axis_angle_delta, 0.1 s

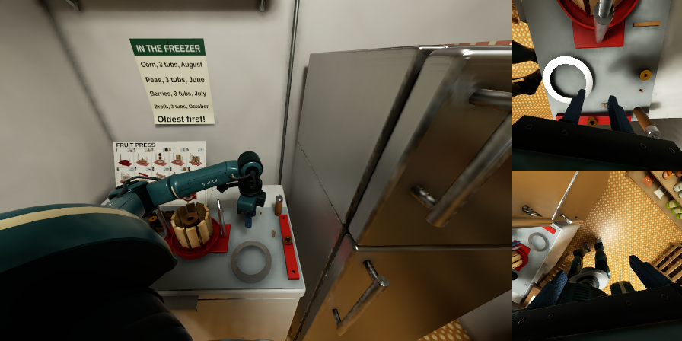R 282 -177 516, 0 1 -100, -9 -100 0, 110. L 414 282 136, -1 1 -100, 94 33 0, 40. Base. Head 34 34. Camera 103 50 586, 69 47 -55, 56 -83 0

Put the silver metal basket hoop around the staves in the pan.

right position: 0.0 0.0 0.0
left position: -0.8 -2.4 -4.8; rotation: -0.66 -0.41 0.63 0.7
base: 0.0 0.0 0.0
head: -0.1 0.0
